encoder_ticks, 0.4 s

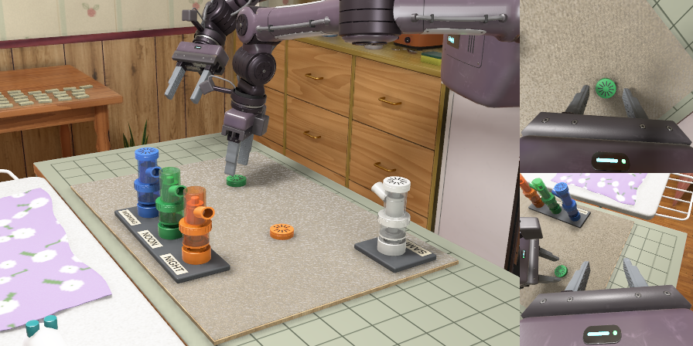R joints 96 59 -102 86 -40 19 -105, 649 -231 1024, 45 55 -71, 78 -63 0, 58. L joints 91 -6 -103 61 -71 0 -51, 548 -97 911, 15 -8 -98, -48 -87 0, 58. Torso joints 746. Base. Camera 689 1191 1371, -14 -93 -35, -99 14 1
3138,2720,893,3028,1590,2267,851,58,3080,1985,875,2746,1243,2052,1467,58,746,0,0,2048

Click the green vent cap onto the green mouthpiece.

3138,2720,893,3028,1590,2267,851,58,3078,1983,873,2740,1245,2053,1464,58,746,0,0,2048
